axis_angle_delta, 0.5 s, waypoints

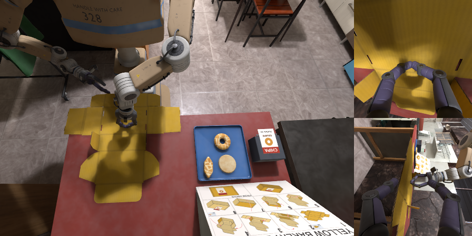R 228 -105 36, 54 84 -9, 5 7 100, 66, tips 0 -42 146, 0 41 147. L 436 13 17, 15 -20 -97, 4 98 -20, 0, tips 0 3 143, 0 -6 146. Base. Camera 713 211 800, -37 6 -93, 5 100 5

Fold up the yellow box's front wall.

right position: 2.7 0.4 -0.9; rotation: -0.81 -0.59 0.04 0.3; gripper: 6.6; thumb: 0.0 0.1 0.0; index: 0.0 0.0 0.0
left position: -0.2 0.1 -0.6; rotation: 0.85 0.53 -0.03 0.4; thumb: 0.0 -1.8 -1.0; index: 0.0 3.5 -2.3
